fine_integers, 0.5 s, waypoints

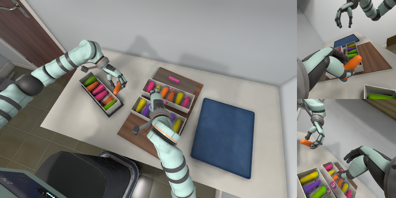R 516 -187 260, 29 32 -90, 86 31 40, 38, tips 13 14 105, 18 65 105, 3 65 106. L 543 13 186, -38 -20 -90, -27 96 -9, 24, tips 13 -21 104, 18 -57 105, 4 -59 105. Base. Camera 317 -292 760, 36 22 -91, 43 -90 -5
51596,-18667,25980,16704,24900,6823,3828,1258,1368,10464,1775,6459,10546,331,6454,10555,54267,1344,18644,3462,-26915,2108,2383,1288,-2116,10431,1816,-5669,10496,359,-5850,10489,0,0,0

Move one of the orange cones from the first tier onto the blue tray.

52433,-15504,27986,15120,24706,9514,3823,1270,1369,10469,1772,6400,10556,329,6394,10507,56116,-3230,21526,7129,-24300,2620,923,1375,-3267,10152,1776,-4900,10297,361,-5545,10414,6,-9,-1
